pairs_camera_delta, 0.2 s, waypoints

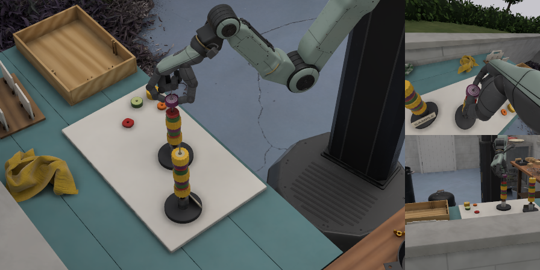R -83 -85 1811, -6 92 40, -99 -11 12, 18, tips 23 30 129, 23 81 130, 8 54 76, -13 52 67. Camera 2275, -1 -67 -74

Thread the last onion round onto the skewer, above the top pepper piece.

position x=+1 y=+18 z=+20 rotation rx=-0.1 ry=+0.0 rz=+0.1 grip=-16 thumb thumb_x=+0 thumb_y=+4 thumb_z=-2 index index_x=+1 index_y=-6 index_z=-2 middle middle_x=+0 middle_y=+0 middle_z=+0 ring ring_x=+0 ring_y=+0 ring_z=+0
